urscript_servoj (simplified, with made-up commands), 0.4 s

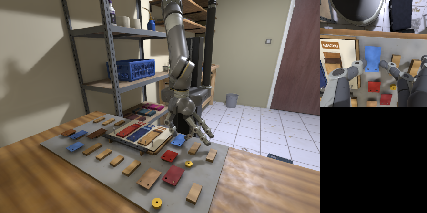R joints -8 22 21 118 -24 49 -67, 473 211 55, 0 0 -100, -1 100 0, 35, tips 0 -30 176, 30 124 157, 0 28 178, -30 125 157. Torso joints 663. Base. Camera 1014 457 408, -79 -51 -35, -53 85 -3
servoj([-0.1466, 0.3758, 0.3733, 2.0571, -0.4250, 0.8629, -1.1646])
rq_move(197)
set_thumb([0.000, -0.030, 0.176])
set_index([0.030, 0.124, 0.157])
set_middle([0.000, 0.028, 0.178])
set_ring([-0.030, 0.125, 0.157])
set_torso([0.663])
set_base([0.000, 0.000, 0.0000])

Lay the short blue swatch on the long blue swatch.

servoj([-0.1519, 0.3937, 0.3677, 2.0615, -0.4291, 0.8381, -1.1486])
rq_move(220)
set_thumb([0.000, -0.023, 0.176])
set_index([0.030, 0.125, 0.157])
set_middle([0.000, 0.020, 0.178])
set_base([0.000, 0.000, 0.0001])
